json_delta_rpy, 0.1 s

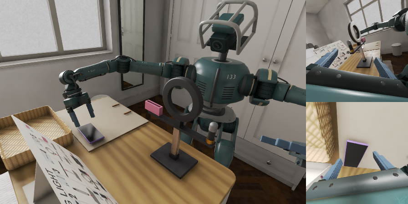R 485 -528 868, 5 37 -93, -100 -6 -8, 93. L 460 211 1004, 4 -100 9, -84 -8 -53, 110. Base. Camera 995 42 1334, -82 -35 -45, -42 91 4

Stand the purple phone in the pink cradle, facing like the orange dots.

{"right": {"position": {"x": 1.9, "y": 4.3, "z": 2.6}, "rotation": {"roll": -1.8, "pitch": -0.3, "yaw": 6.6}, "grip": 0.86}}
